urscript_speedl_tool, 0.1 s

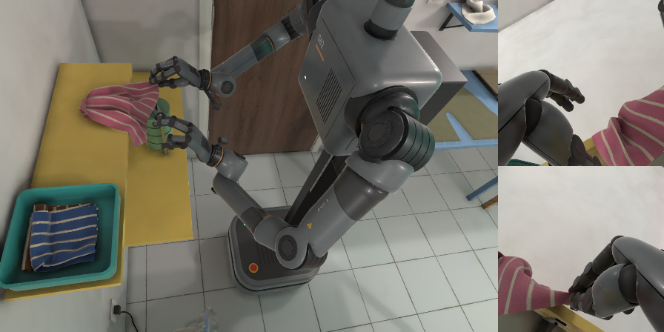R -192 639 715, -93 26 -26, -24 -97 -7, 0, tips 15 39 124, 24 51 125, 6 50 125, -14 43 56. L -144 665 538, -99 10 5, 10 100 0, 86, tips 17 4 124, 28 -98 125, 6 -98 125, -13 -40 66. Base. Camera 1026, 11 82 56, 99 -14 0

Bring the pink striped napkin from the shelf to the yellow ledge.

speedl(in_tool([0.000, 0.000, 0.000, 0.00, 0.00, 0.00]), a=5) # right
rq_move(255) # right
set_thumb([0.000, 0.000, 0.000]) # right
set_index([0.000, 0.000, 0.000]) # right
set_middle([0.000, 0.000, 0.000]) # right
set_ring([0.000, 0.000, 0.000]) # right
speedl(in_tool([0.035, 0.028, 0.000, 0.01, 0.10, 0.01]), a=5) # left
rq_move(27) # left
set_thumb([0.000, 0.000, 0.000]) # left
set_index([0.000, 0.000, 0.000]) # left
set_middle([0.000, 0.000, 0.000]) # left
set_ring([0.000, 0.000, 0.000]) # left
set_base([0.000, 0.000, 0.00])
